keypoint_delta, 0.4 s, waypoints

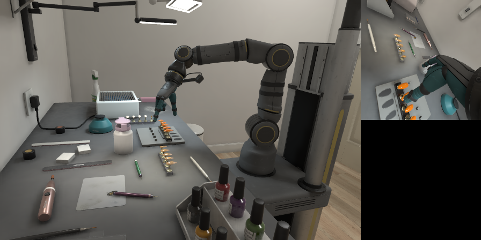R -41 243 773, 0 100 0, -63 0 -78, 61, tips 13 -10 103, 13 89 104, 6 37 63. Base. Camera 1093, 1 31 95, 100 -4 0

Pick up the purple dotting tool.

R500500499498500497504500504t500501500i500500500m500499499 B517613500
